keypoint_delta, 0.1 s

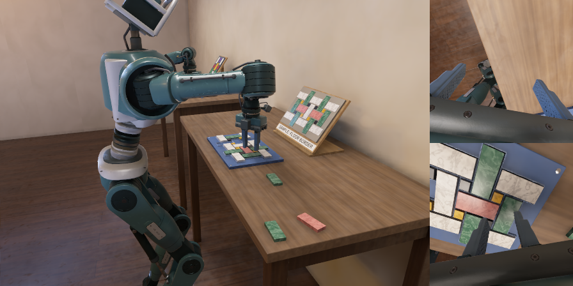R 125 431 1078, 1 100 1, 76 0 -65, 41. L -131 333 1561, 0 100 0, 97 0 -24, 110. Base. Camera 485, -1 36 93, 100 3 0

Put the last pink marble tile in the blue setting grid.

R515500448494500490505500504 L500500500 B500500500
